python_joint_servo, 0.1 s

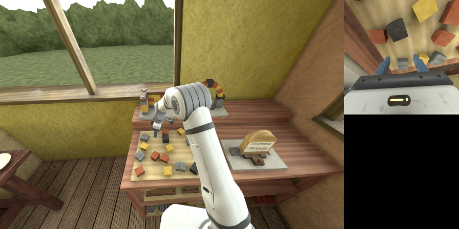R joints -31 41 92 13 41 -67, 571 346 116, 3 19 -98, -100 3 -3, 65. Torso joints 531. Base. Head 8 39. Camera 9 162 753, 77 10 -63, 13 -99 0
arm.servo_j([-0.542, 0.713, 1.604, 0.231, 0.710, -1.169])
arm.gripper.move(0.065)
torso.move(0.531)
base.move(0.000, 0.000, 0.000)
head.move(0.134, 0.687)

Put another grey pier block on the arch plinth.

arm.servo_j([-0.593, 0.781, 1.492, 0.333, 0.716, -1.158])
